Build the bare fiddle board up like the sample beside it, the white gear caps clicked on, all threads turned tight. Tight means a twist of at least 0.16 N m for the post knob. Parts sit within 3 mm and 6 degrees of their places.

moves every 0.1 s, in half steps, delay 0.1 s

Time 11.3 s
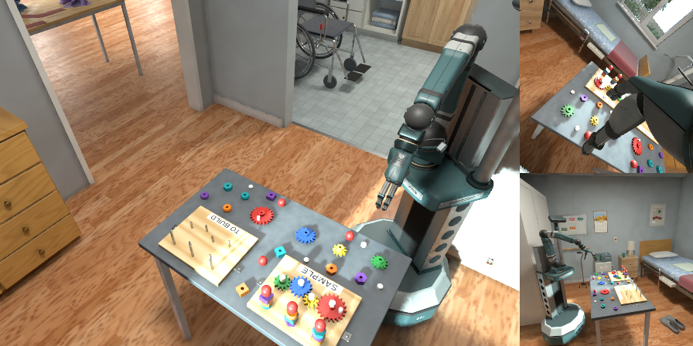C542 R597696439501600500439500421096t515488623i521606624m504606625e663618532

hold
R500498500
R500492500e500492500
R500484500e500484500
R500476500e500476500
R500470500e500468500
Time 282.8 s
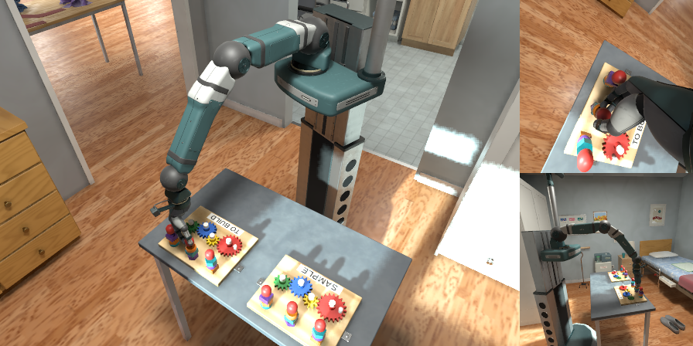C542 R443730424532580449458560568025t515527624i521566625m503568625e482607477

R514498508501620498500
R515498505501620498500
R514498502500610500500
R510498502500570500500t502507499i500495499m501497499
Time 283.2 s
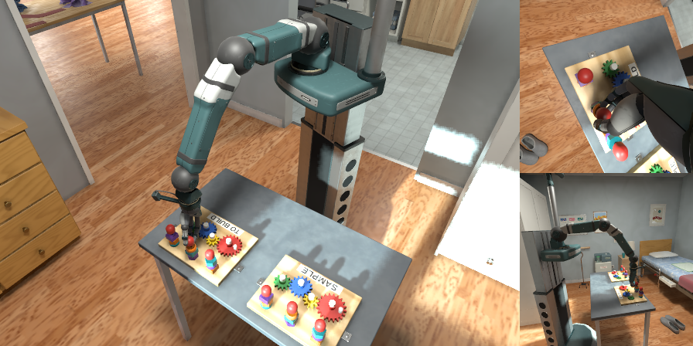C542 R443730424482580442524560576025t515527624i521567625m503568625e485603475

R506498502500528500500
Rt501508498
Rt501508498i499495499
Rt501506498i499496499m500498499
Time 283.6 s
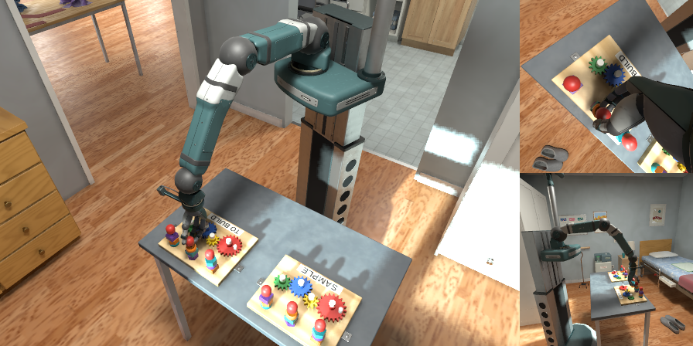C542 R443730425470580447539560569026t515526624i522567625m504568625e487603474

R501498503501498498500t500502500i500499500m500499500
R499496502501492498500t500499500i500501500m500501500
R497496501500470500500t500497500i500503500m500504500
R495498502500446500500t500497500i500504500m500504500
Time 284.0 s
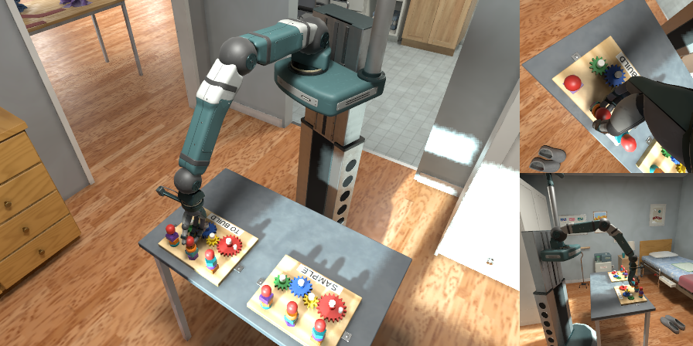C542 R443730425473580447536560572028t516525625i522568625m504569625e487603474

R490498502500416500500t500497500
R487500499500392500500i500501500m500501500
R485500495500380500500m500499500
R488500493500378500500m500499500
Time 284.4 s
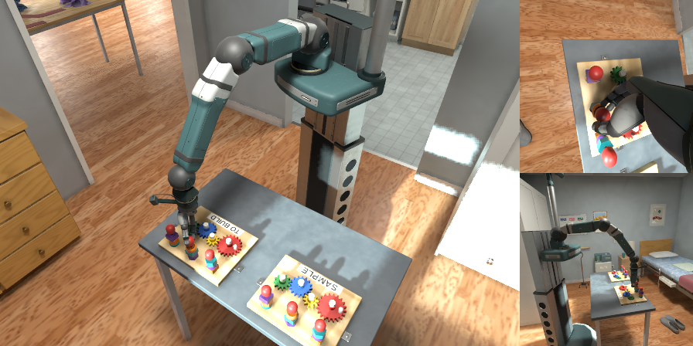C542 R443730425511580441486560579034t515522624i522571625m504572625e484604476

R491500490500378500500i500501500
R492500488499378502500
R495500487497378501500
R497500486500378500500
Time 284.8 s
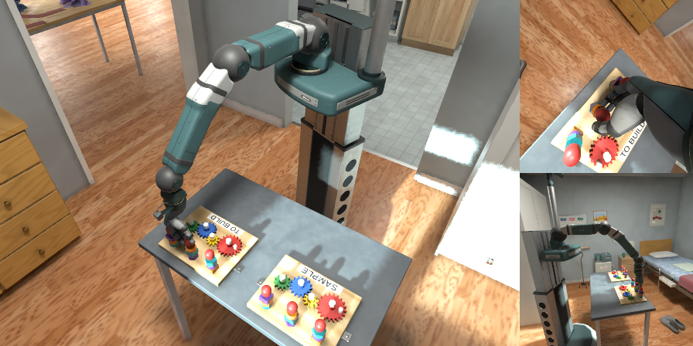C542 R443730423553580471431560539033t515522624i522572625m504569625e482610478

R497500486500378500500m501502500
R504500486500378500500m500501500
R509500489499378502500
R511500490499378502500
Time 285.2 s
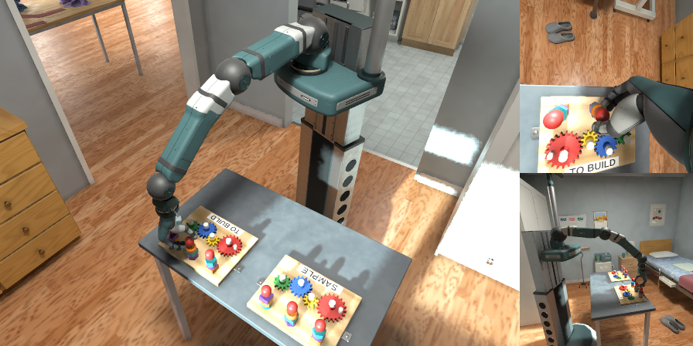C542 R443730422556580522426560471035t515522624i522572625m504572625e482619477

R512500492500378500500
R513500495500378500500
R514500497500380500500
R514500502500380500500
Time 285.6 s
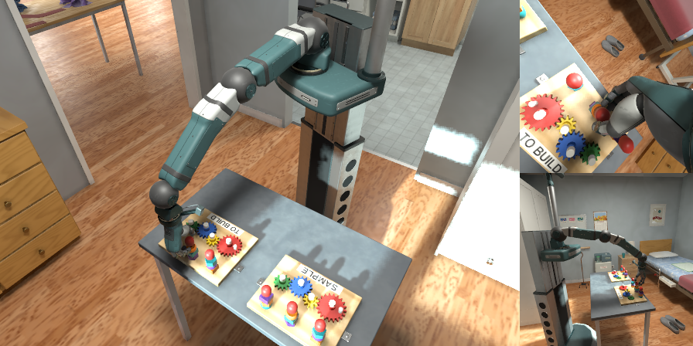C542 R444730422519580557475560424035t515522624i522572625m504572625e486624474

R513500506500378500500
R512500507500378500500
R511498509500380500500
R508498512500380500500
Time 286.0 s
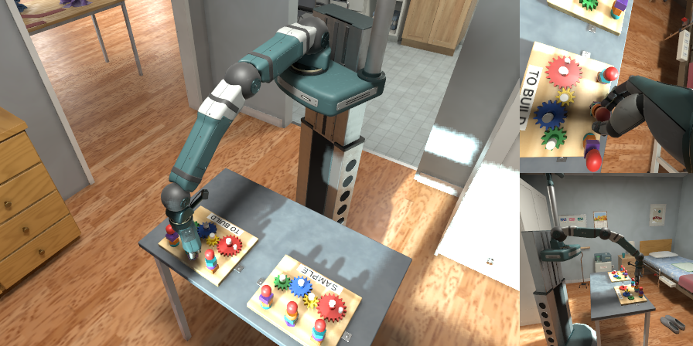C542 R445730423468580551542560432035t515522624i522572625m504572625e489619472

R505498513501378498500
R503500514503378499500
R503502514501378498500
R496500514500380500500
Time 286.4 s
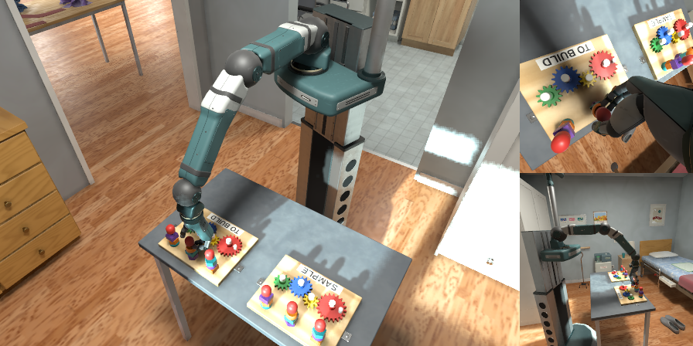C542 R445730424440580508579560489035t515522624i522572625m504572625e490610471

R493498512500380500500
R493500512500386500500
R495500507500426500500
hold
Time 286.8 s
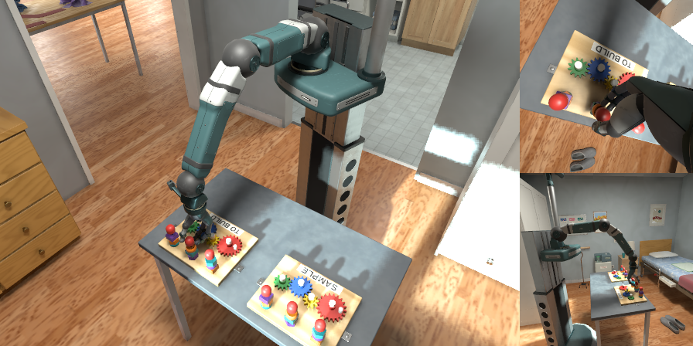C542 R444730425453580462562560550035t515522624i522572625m504572625e489604473

hold
R500500500500500500500
hold
hold
R503502497t500505500i499495500m500495500
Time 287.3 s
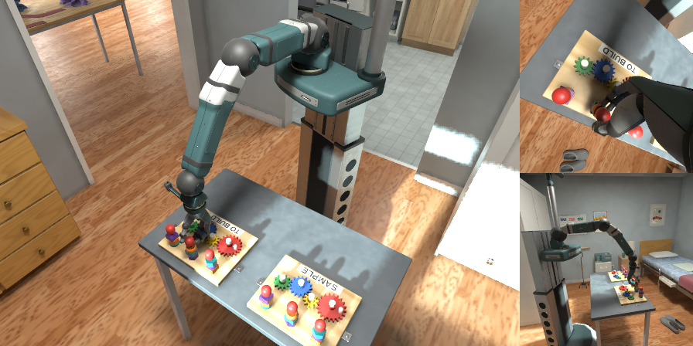C542 R444730425455580459559560554035t515522624i522572625m504572625e488603473

R504506495500504500500
R504504495500514500500t500505500i500495500m500495500
R503502497501526498500t499500500i500495500m500495500
R504500495500546500500i500499500m500495500
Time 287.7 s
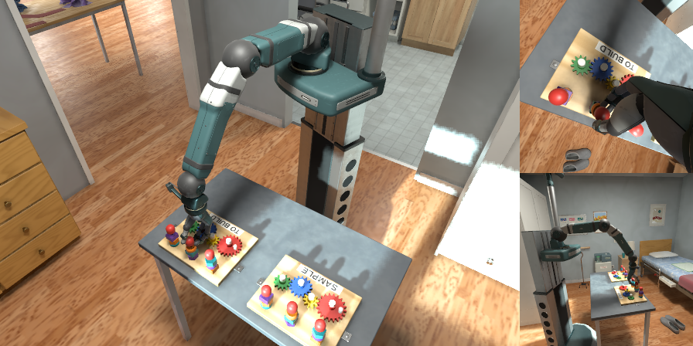C542 R445731424453580463563560549028t516524625i521568626m504567625e489604472

R503500493500568500500t500503499i500498499m500499499
R502500490500588500500t501509498i500497499
R501500487500602500500t502512497i500493498m500499499
R499500487500610500500t502513497i499492498m500498499
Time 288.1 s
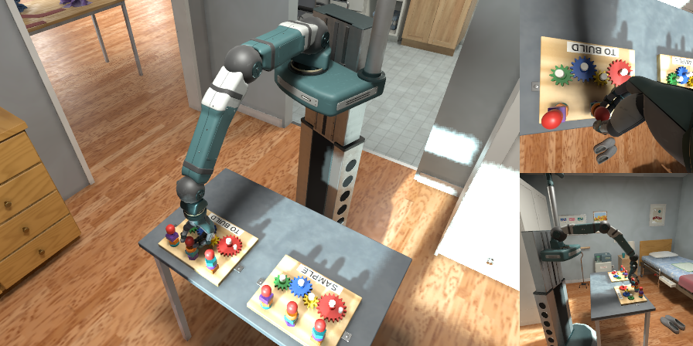C542 R445731424440580492579560511026t514525624i521567625m504566625e490607471

R497500488500610500500t503510498i499493498
R496500489500610500500t503508499i499494499
R493500491499610502500
R491500492499610502500
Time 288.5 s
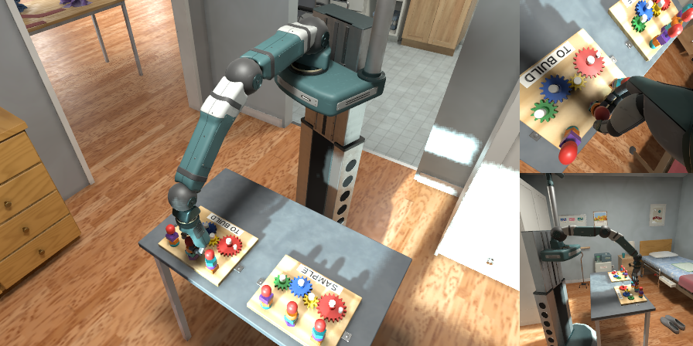C542 R444731423453580537564560452025t514525624i521567626m504565625e490616471

R490500493499610502500m500499500
R486500496499610502500
R487500499499610502500
R487500501500610500500t502510498
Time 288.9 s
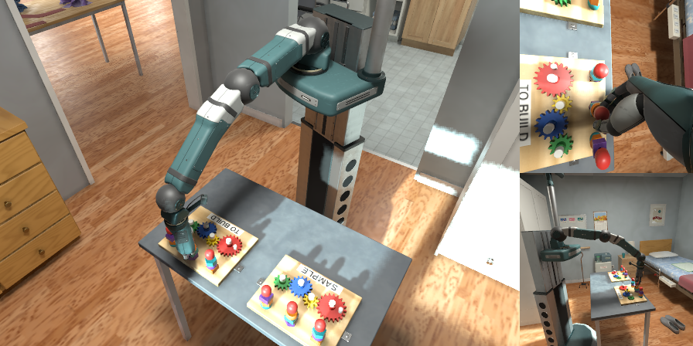C542 R444731423493580560510560421025t515525625i521567626m504565625e488624473

R488500503500610500500i500493498
R489500506499610502500t503511498m501498500
R491500507499610502500i499492498
R492500509500610500500t503511497
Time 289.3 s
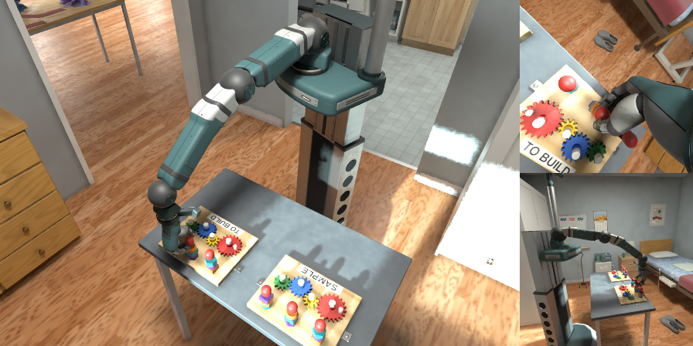C542 R443731423538580547450560438025t515526625i522567626m504565625e485625475

R493500510500610500500t503509498i499493498m500499499
R495500511500610500500i500494498
R497498512500608500500t502509498
R499498513500610500500t502510498
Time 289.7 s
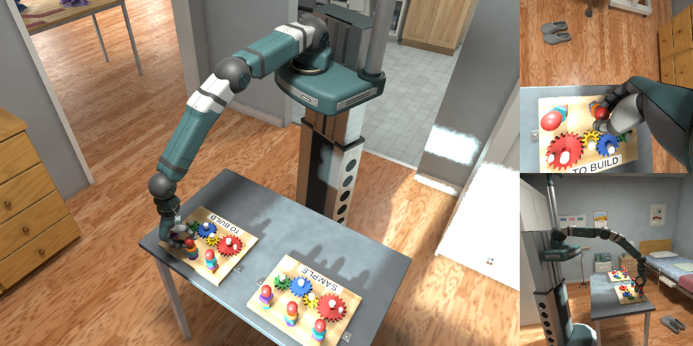C542 R443731424560580506421560492025t515525625i521566625m504565625e482618477

R502498512500602500500t502511498i499493499
R501498507500566500500t503512497i499492498m500498500
R499500502500526500500
R499500502
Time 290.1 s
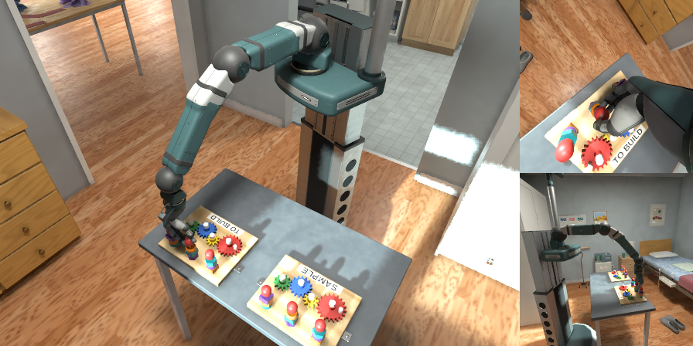C542 R443731424553580472429560537025t514525625i521566626m504566625e481610478

Ri499493498
hold
R500500500500502500500t504516497i499491498m500497499
R499500502500510500500t505526492i499485495m500494497
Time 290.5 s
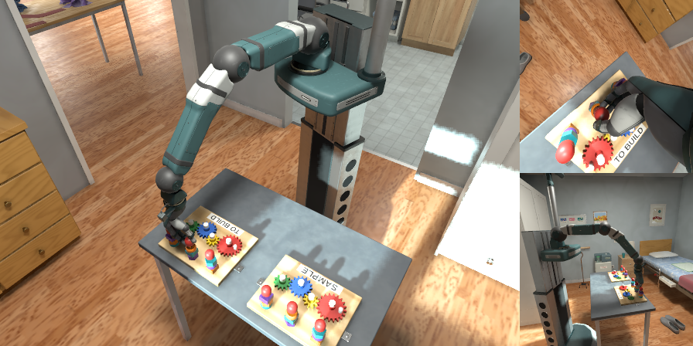C542 R443731424553580471430560538025t514525624i521566625m504565625e481610478

R501500503500522500500t506533487i499479492m500491496
R500500504501536498500t507533487
R502498505501546498500t507534487i499479492m500490497
R504498506500552500500t508534487
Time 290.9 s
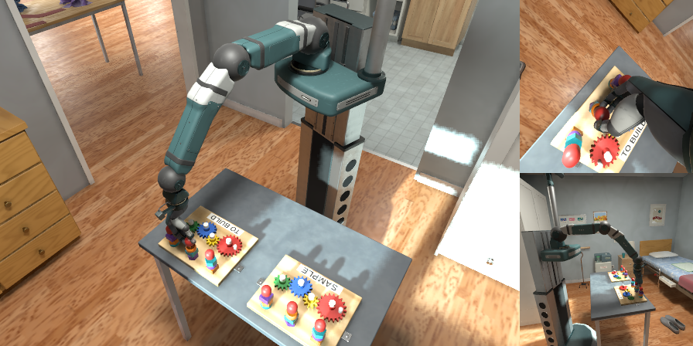C542 R443731424546580462438560551023t513526624i522565625m504564625e482609478

R504500506500554500500i498478492
R504500506501554498500
R504498506501554498500t512533487
R505500504501554498500
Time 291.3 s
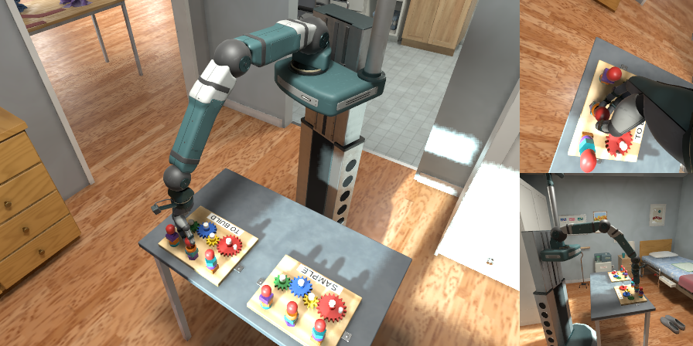C542 R443731424529580447461560570022t510527624i523565625m503564625e483606477

R505500504501552498500
R505498504501532498500t516533487
R503500503501514498500
R501500503
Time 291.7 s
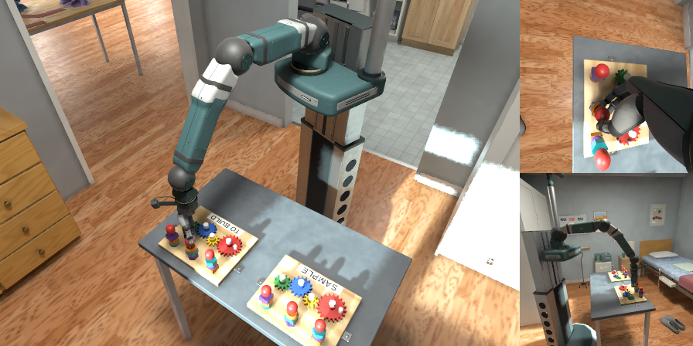C542 R444731424513580441482560578022t509528624i523565626m503564625e484604476

Rt517533487i497477491
R501500503501504498500
R503500503501520498500t519533487
R506498502501538498500
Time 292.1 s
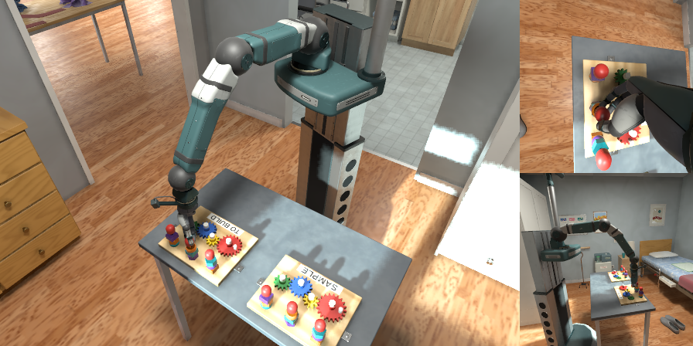C542 R444731424511580441484560578022t509527624i522565626m503564625e484604476

R504498502500550500500
R498500499500548500500t517534486m501497499
R496500498500532500500m501500500
hold
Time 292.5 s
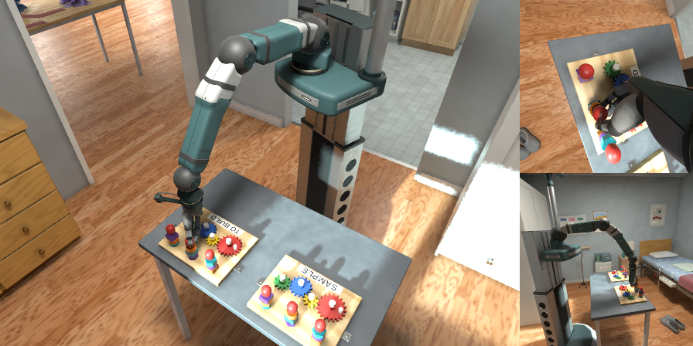C542 R445731425493580440509560579019t511528624i521566626m504558623e485603475

hold
hold
R491500500501498498500t510518495i499487496
R491500500500494500500t500499500i500499500m500499500
R491498500500486500500t500498500i500502500m500502500
